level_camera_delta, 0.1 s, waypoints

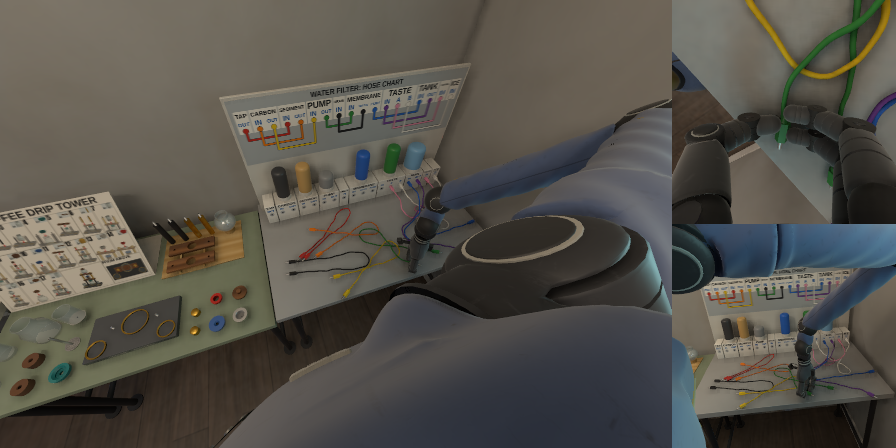R 323 896 489, 3 100 -1, 30 0 95, 4, tips 0 -15 159, 15 9 160, -15 14 161. Base. Head -34 52. Camera 903, 0 79 62, 100 0 0

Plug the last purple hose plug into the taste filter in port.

R501500500499500500496t500507495i500498496m500494495 B500500500 E502500
